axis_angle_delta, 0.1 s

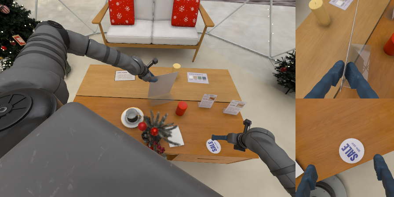R 477 -239 695, 25 8 -96, 26 -97 -1, 110. L 603 306 786, 56 -21 -80, -59 -78 -21, 3. Camera 80 38 1414, 47 30 -83, 53 -85 0

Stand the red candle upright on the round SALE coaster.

right position: 1.6 5.2 -1.6; rotation: 0.38 -0.71 0.59 9.3
left position: 0.0 4.2 0.8; rotation: 0.08 -0.29 0.95 12.1; gripper: 0.0
